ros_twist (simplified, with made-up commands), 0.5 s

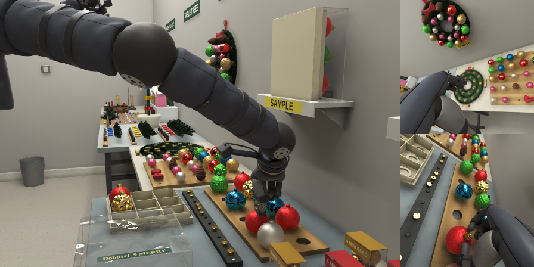R 518 -499 49, 0 0 -100, 72 70 0, 12, tips 18 28 107, 18 67 108, 6 43 74, -10 40 66, -21 39 59. L 559 169 427, 0 0 -100, -100 0 0, 96, tips 15 12 123, 21 -106 124, 4 -106 125, -13 -107 122, -28 -104 102. Base. Camera -110 -965 377, 68 72 -18, 73 -69 0

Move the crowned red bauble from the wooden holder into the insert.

right_twist: {linear: {x: -0.001, y: 0.001, z: -0.001}, angular: {x: 0.00, y: 0.00, z: 0.00}}
right_gripper: {position: 0.006}
right_thumb: {thumb_x: 0.000, thumb_y: 0.011, thumb_z: 0.001}
right_index: {index_x: 0.000, index_y: -0.010, index_z: 0.000}
right_middle: {middle_x: 0.000, middle_y: 0.000, middle_z: 0.000}
right_ring: {ring_x: 0.000, ring_y: 0.000, ring_z: 0.000}
right_little: {little_x: 0.000, little_y: 0.000, little_z: 0.000}
left_twist: {linear: {x: 0.000, y: 0.000, z: 0.000}, angular: {x: 0.00, y: 0.00, z: 0.00}}
left_gripper: {position: 0.096}
left_thumb: {thumb_x: 0.000, thumb_y: 0.000, thumb_z: 0.000}
left_index: {index_x: 0.000, index_y: 0.000, index_z: 0.000}
left_middle: {middle_x: 0.000, middle_y: 0.000, middle_z: 0.000}
left_ring: {ring_x: 0.000, ring_y: 0.000, ring_z: 0.000}
left_little: {little_x: 0.000, little_y: 0.000, little_z: 0.000}
cmd_vel: {linear: {x: 0.000, y: 0.000}, angular: {z: 0.000}}
